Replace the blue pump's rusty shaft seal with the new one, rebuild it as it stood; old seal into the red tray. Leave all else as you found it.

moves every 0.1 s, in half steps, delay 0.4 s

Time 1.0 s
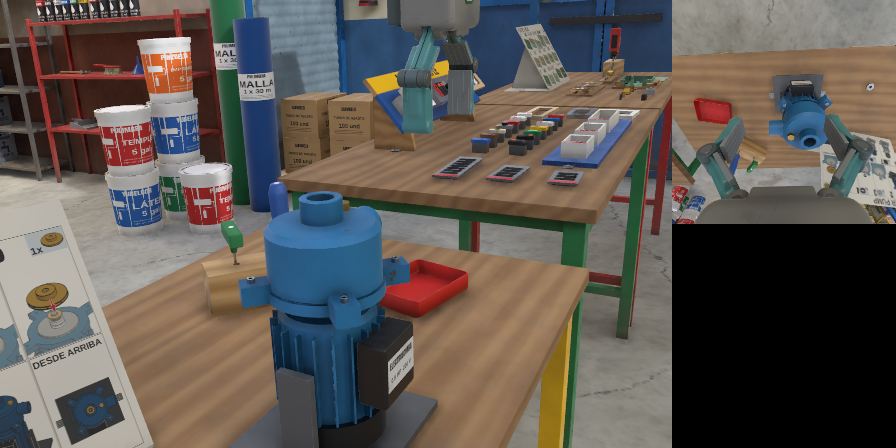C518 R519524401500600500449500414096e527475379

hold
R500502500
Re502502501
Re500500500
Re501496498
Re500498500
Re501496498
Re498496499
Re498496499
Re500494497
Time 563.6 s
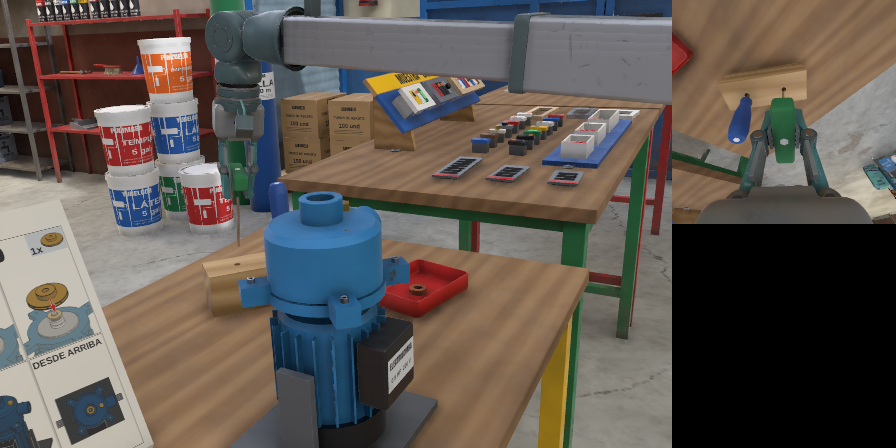C518 R453562491488599508406491468020e480507473

hold
hold
R498498501
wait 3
R500514500
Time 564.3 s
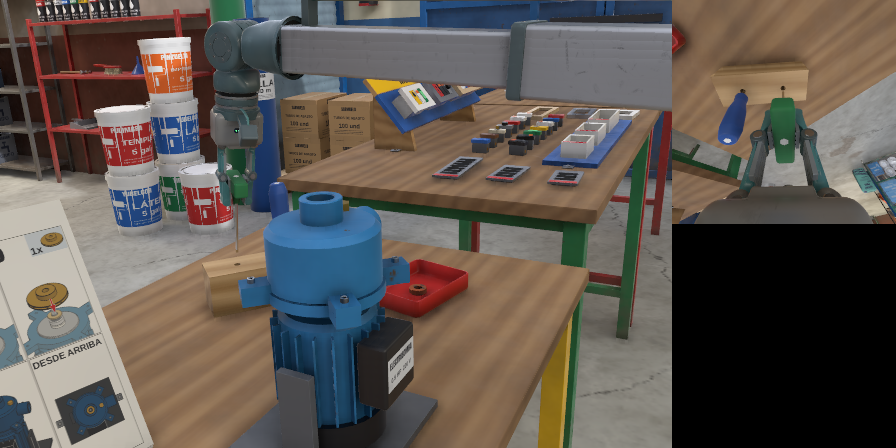C518 R453563492488599508407492465020e480508473

R498530501
R498540501
R497538502
R498536501
R498538501
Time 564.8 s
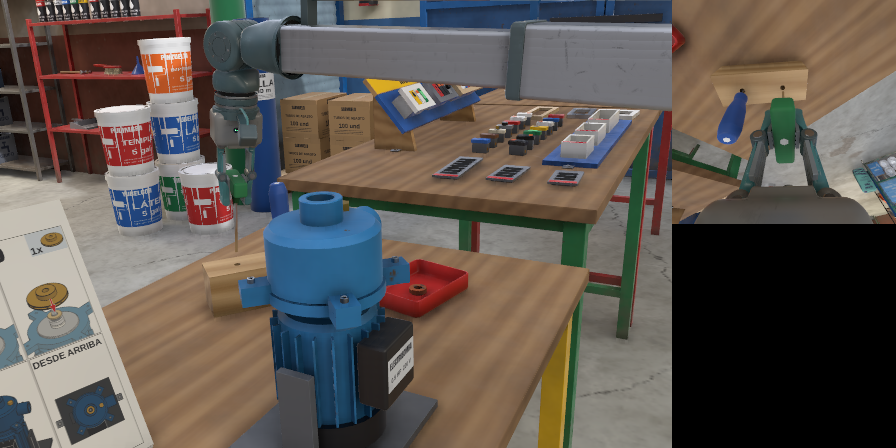C518 R452564492488599508407492465020e480510473

R498540501
R498538501499500498510
R498526501
hold
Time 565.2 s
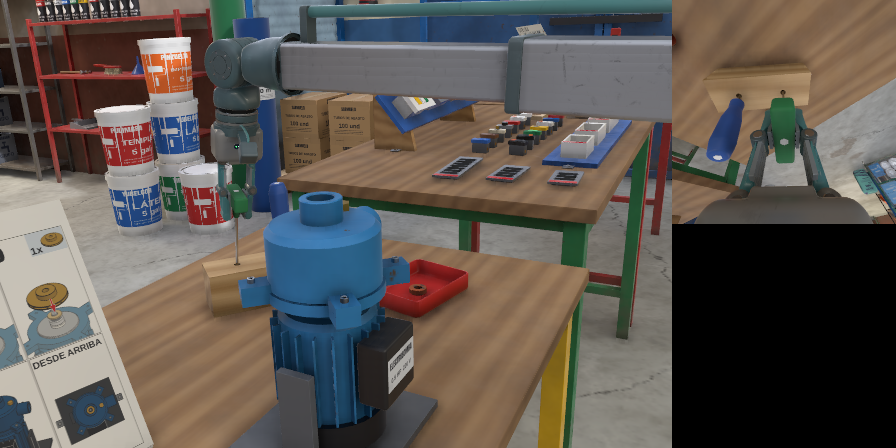C518 R452571492488599508407492465020e479516474

R500504500500500500492
R500500500500500500490
R500500500
hold
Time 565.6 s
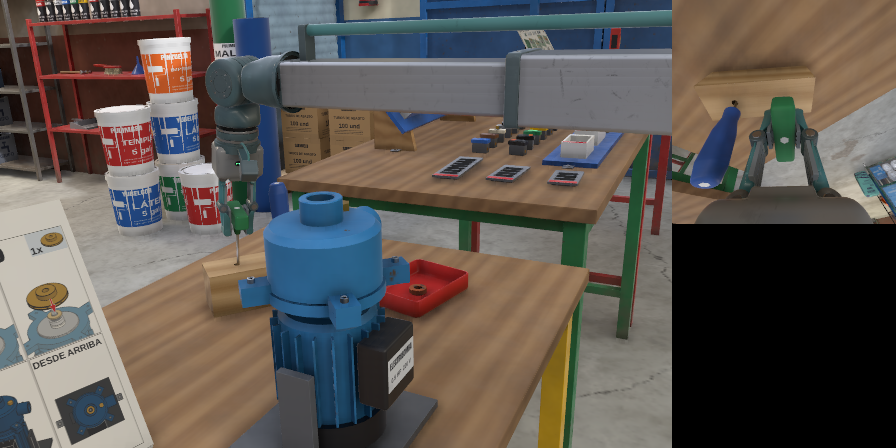C518 R452576492489599507407492465029e479520474

hold
R500500500500500500497
hold
hold
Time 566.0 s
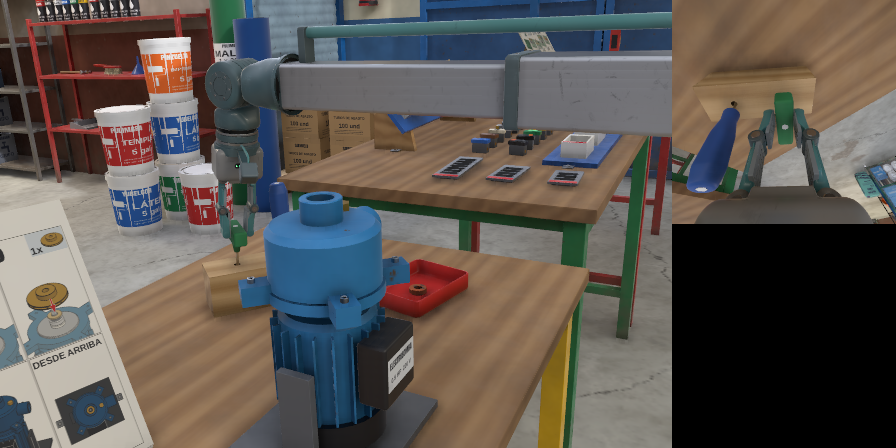C518 R452577492489599507407492465022e479520474

R500500500500500500516
hold
hold
hold
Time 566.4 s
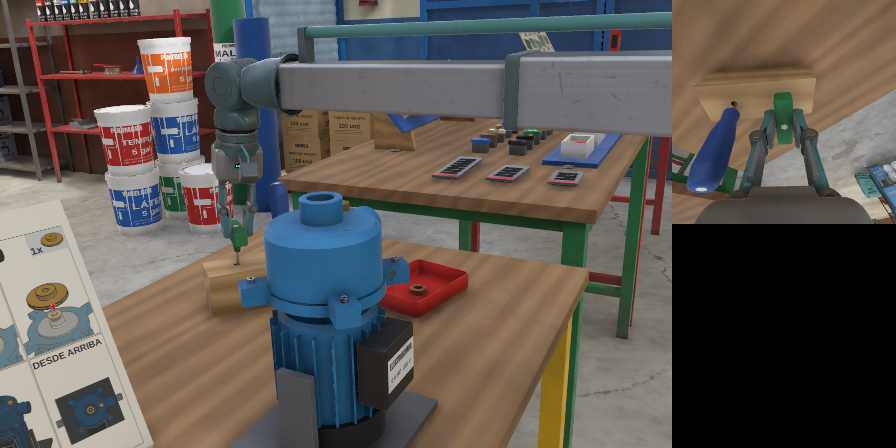C518 R452577492489599507407492465022e479520474

hold
hold
hold
hold
R500476500501500502500
